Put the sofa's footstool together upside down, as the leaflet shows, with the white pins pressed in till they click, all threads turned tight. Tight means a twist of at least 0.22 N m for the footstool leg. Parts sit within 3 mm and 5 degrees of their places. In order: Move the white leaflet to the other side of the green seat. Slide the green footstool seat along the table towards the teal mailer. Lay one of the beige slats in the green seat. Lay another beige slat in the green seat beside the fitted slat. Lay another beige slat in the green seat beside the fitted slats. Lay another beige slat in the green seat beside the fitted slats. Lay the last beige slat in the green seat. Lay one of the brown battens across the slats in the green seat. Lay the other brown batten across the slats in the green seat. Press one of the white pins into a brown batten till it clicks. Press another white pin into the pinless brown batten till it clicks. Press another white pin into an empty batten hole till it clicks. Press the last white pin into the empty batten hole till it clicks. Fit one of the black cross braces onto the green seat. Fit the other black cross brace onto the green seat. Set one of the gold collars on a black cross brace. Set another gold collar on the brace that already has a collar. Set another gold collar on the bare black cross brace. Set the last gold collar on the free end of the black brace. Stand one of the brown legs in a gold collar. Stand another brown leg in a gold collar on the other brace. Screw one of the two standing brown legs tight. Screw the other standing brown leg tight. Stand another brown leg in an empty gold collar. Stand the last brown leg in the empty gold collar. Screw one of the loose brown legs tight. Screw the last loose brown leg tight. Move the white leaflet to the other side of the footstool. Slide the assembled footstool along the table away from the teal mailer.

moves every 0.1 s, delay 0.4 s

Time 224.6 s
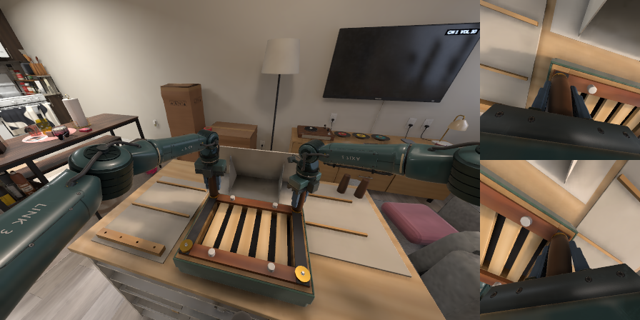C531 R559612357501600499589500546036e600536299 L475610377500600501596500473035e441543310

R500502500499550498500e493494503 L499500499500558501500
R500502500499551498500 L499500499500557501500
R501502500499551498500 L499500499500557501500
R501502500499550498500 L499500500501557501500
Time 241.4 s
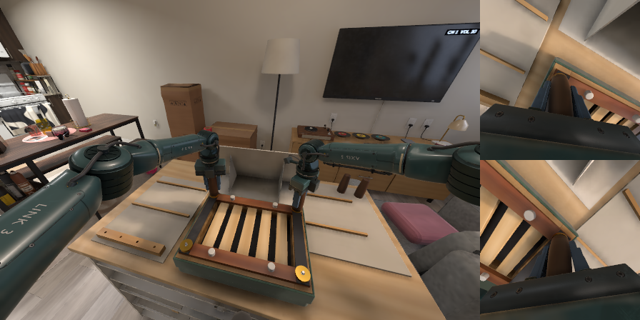C531 R559612357501600499579500561036e600536299 L475611377501600501600500494035e441543311

R500504500499550498500e494495503 L500501499500558501500
R500504500499550498500e494495503 L500501499500558501500
R500504500499551498500e494496503 L500501499501558501500
R500504500499551498500e494497503 L500501499501558501500
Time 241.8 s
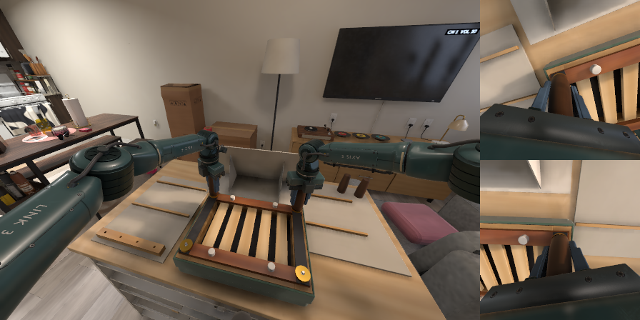C531 R559612357501600500599499486036e599535299 L475611377501600500555500416035e441544311

R501504500499550498500e494497503 L500500500500558500500
R501504500499550498500e494497503 L500500500500558500500
R500505500499551498500e493496503 L500500499500558500500
R500505500499551499500 L500500499500557500500
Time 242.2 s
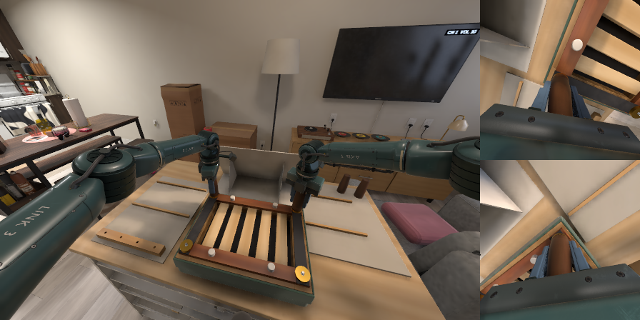C531 R559612357501600500572499431036e599533299 L475611377500600500485500401035e441545311

R500505500499550499500 L500500500500557500500
R500505500499550499500 L500500500499557501500
R500505500499547499500 L500500500500554501500
R500504499499531499500 L500500500500534501500
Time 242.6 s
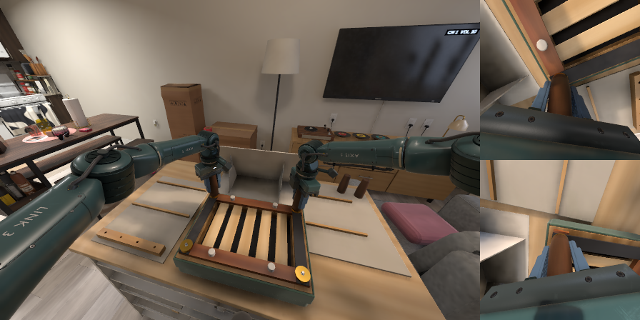C531 R559612357502600500509500400036e597531299 L475611377500600501417501444035e441545310

L500500500500513501500
hold
hold
R500504499499478500510 L500500500500477500510
